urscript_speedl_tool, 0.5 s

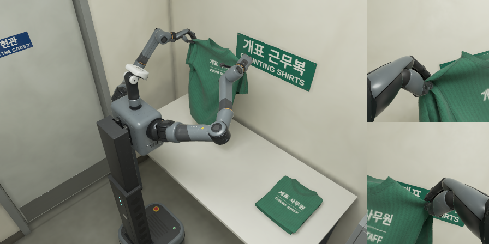R 315 916 1563, 14 68 72, 63 -62 46, 0, tips 16 45 121, 24 56 125, 6 56 125, -13 50 121. L 38 915 1876, 73 68 6, -53 63 -57, 0, tips 18 -40 122, 24 -57 125, 6 -55 125, -13 -49 121. Base. Camera 1668, -2 65 76, 100 4 0

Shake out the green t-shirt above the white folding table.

speedl(in_tool([0.000, 0.000, 0.000, 0.00, 0.00, 0.00]), a=5) # right
rq_move(254) # right
set_thumb([0.000, 0.000, 0.000]) # right
set_index([0.000, 0.000, 0.000]) # right
set_middle([0.000, 0.000, 0.000]) # right
set_ring([0.000, 0.000, 0.000]) # right
speedl(in_tool([0.000, 0.000, 0.000, 0.00, 0.00, 0.00]), a=5) # left
rq_move(255) # left
set_thumb([0.000, 0.000, 0.000]) # left
set_index([0.000, 0.000, 0.000]) # left
set_middle([0.000, 0.000, 0.000]) # left
set_ring([0.000, 0.000, 0.000]) # left
set_base([0.040, 0.000, 0.007])
